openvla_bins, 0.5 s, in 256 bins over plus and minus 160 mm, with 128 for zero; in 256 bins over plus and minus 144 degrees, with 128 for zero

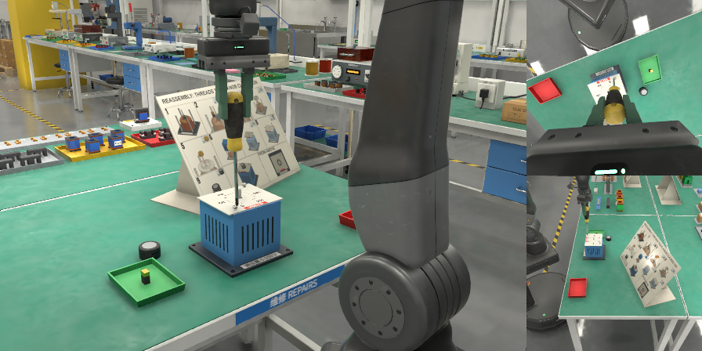R -49 -110 855, 0 95 32, -91 13 -39, 31. Base. Camera 469, 1 -95 -32

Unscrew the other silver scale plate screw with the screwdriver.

128 121 126 128 136 130 50 128 128 128
